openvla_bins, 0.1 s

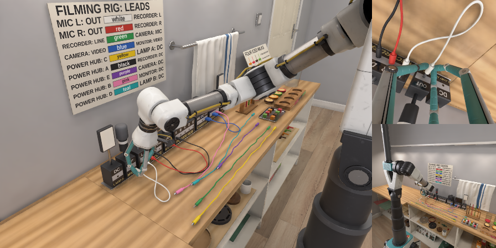R -172 169 880, -27 78 56, -59 32 -74, 6, tips 0 -20 198, 5 1 200, -3 1 200. Base. Camera 600, 0 -89 -46

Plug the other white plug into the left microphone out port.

127 128 129 131 126 132 24 128 128 128 128 128 128 128 128 128 128 128 128
